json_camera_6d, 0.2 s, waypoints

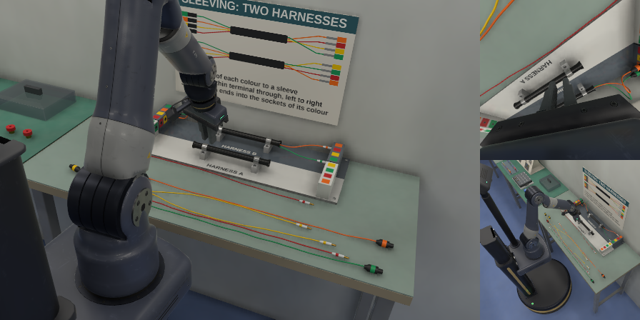R -81 -61 1171, 6 63 78, -78 -45 42, 14. Base. Camera 691, 6 -83 -55
{"arm": {"position": [-0.081, -0.061, 1.171], "rotation": [-0.619, 0.633, -0.465, -0.783, -0.454, 0.424], "gripper": 0.014}, "base": [0.000, 0.000, 0.000]}

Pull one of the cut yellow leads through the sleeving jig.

{"arm": {"position": [-0.049, -0.032, 1.138], "rotation": [-0.341, 0.710, -0.616, -0.939, -0.223, 0.262], "gripper": 0.014}, "base": [0.000, 0.000, 0.000]}
